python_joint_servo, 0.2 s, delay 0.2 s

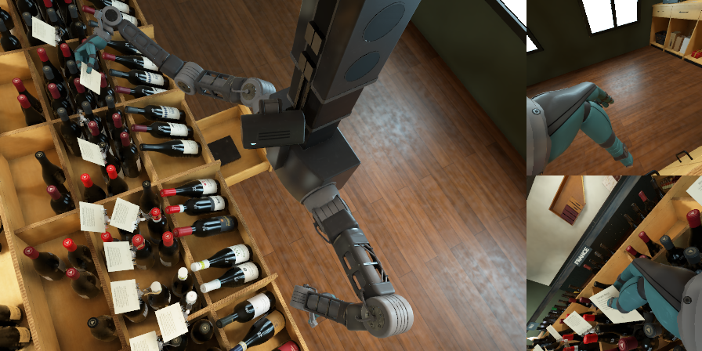R joints 44 48 35 56 74 -98 35, 541 -632 699, 33 92 -19, 87 -38 -31, 0, tips 15 40 124, 20 54 125, 4 52 125, -12 49 121. L joints -16 113 -43 135 -109 69 50, 129 512 354, 12 35 -93, 99 -10 9, 96, tips 15 12 123, 21 -106 124, 4 -106 125, -13 -107 122. Torso joints 491. Base. Camera 460 404 1843, -24 -31 -92, -88 47 7
right.servo_j([0.766, 0.842, 0.618, 0.985, 1.296, -1.714, 0.603])
right.gripper.move(0.000)
right.move_thumb(0.015, 0.040, 0.124)
right.move_index(0.020, 0.054, 0.125)
right.move_middle(0.004, 0.052, 0.125)
right.move_ring(-0.012, 0.049, 0.121)
left.servo_j([-0.282, 1.975, -0.759, 2.356, -1.907, 1.196, 0.876])
left.gripper.move(0.096)
left.move_thumb(0.015, 0.012, 0.123)
left.move_index(0.021, -0.106, 0.124)
left.move_middle(0.004, -0.106, 0.125)
left.move_ring(-0.013, -0.107, 0.122)
torso.move(0.491)
base.move(0.000, 0.000, 0.000)

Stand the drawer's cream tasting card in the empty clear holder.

right.servo_j([0.754, 0.839, 0.627, 0.997, 1.296, -1.715, 0.608])
right.move_thumb(0.014, 0.043, 0.123)
right.move_index(0.021, 0.051, 0.125)
left.servo_j([-0.283, 1.977, -0.764, 2.358, -1.909, 1.194, 0.878])
base.move(0.071, -0.002, 0.130)
